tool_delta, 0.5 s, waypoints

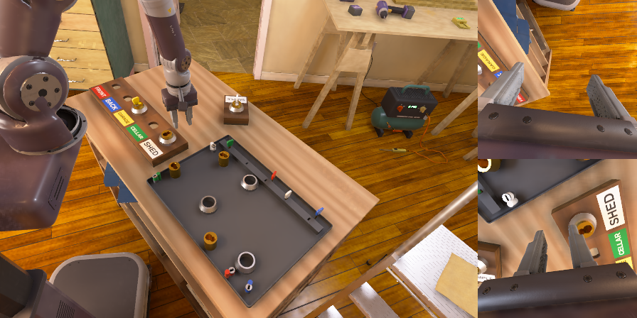R -136 628 689, 0 100 1, -90 0 -43, 34. L -601 455 640, 0 100 0, -99 0 -11, 94. Base. Camera 1555, 6 76 65, 100 -7 0

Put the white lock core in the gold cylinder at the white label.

R547417533500501479494 L500499500500500500500 B500500500
